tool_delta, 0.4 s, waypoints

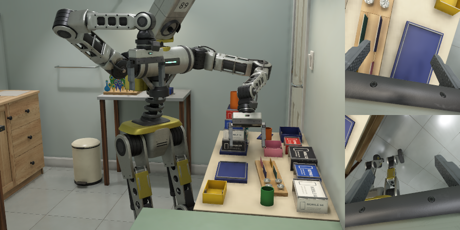R -89 202 1368, 0 100 0, -78 0 -62, 110. L 278 456 1496, -5 86 -50, -99 0 10, 110. Base. Camera 577, 0 22 98, 100 2 0

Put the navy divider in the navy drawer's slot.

L506456523499500501460 B500500500
